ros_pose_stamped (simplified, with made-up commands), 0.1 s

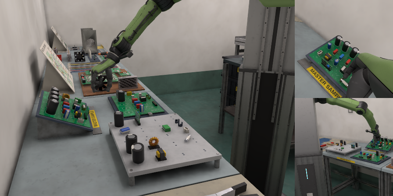R 278 -670 73, 17 0 -99, 83 -54 14, 32, tips 15 15 124, 15 79 125, 6 43 74, -10 40 66. Base. Camera 1205 -19 414, -86 -40 -33, -41 91 -2
pose: {position: {x: 0.2783, y: -0.6699, z: 0.0725}, orientation: {x: 0.873, y: 0.480, z: 0.074, w: 0.040}}
gripper: {position: 0.0315}
thumb: {thumb_x: 0.0148, thumb_y: 0.0147, thumb_z: 0.1241}
index: {index_x: 0.0149, index_y: 0.0791, index_z: 0.1252}
middle: {middle_x: 0.0061, middle_y: 0.0433, middle_z: 0.0739}
ring: {ring_x: -0.0098, ring_y: 0.0399, ring_z: 0.0657}
base: {forward: 0.0000, left: 0.0000, turn_left: 0.000}

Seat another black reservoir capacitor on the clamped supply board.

pose: {position: {x: 0.3118, y: -0.6500, z: 0.0723}, orientation: {x: 0.874, y: 0.476, z: 0.080, w: 0.061}}
gripper: {position: 0.0318}
thumb: {thumb_x: 0.0149, thumb_y: 0.0145, thumb_z: 0.1241}
index: {index_x: 0.0150, index_y: 0.0792, index_z: 0.1252}
middle: {middle_x: 0.0059, middle_y: 0.0435, middle_z: 0.0739}
ring: {ring_x: -0.0098, ring_y: 0.0399, ring_z: 0.0658}
